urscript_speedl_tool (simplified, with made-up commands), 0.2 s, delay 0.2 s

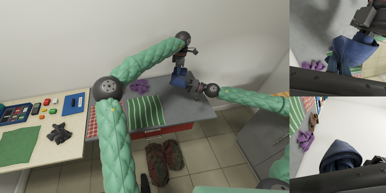R 154 657 670, -94 -5 34, -7 -94 -34, 4. L 168 623 729, -2 99 -11, -18 -11 -98, 6. Base. Camera 1645, -6 75 65, 100 7 0

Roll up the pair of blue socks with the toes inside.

right: speedl(in_tool([-0.001, 0.001, 0.001, 0.01, 0.00, -0.77]), a=5)
right: rq_move(255)
left: speedl(in_tool([0.003, 0.012, 0.014, -0.10, 0.01, 0.11]), a=5)
left: rq_move(245)
set_base([0.000, 0.000, 0.00])
